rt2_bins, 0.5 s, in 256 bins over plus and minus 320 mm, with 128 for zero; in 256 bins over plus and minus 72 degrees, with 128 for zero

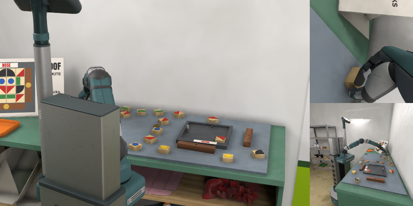R 644 543 31, 55 -9 -83, 17 99 0, 22, tips 15 21 125, 15 72 125, 6 44 71. Base. Camera -1081 -833 821, 82 47 -33, 51 -86 2

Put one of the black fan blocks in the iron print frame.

0 128 128 127 130 143 115 237 128 128 128 128 128 128 128 128 127 128 128 128
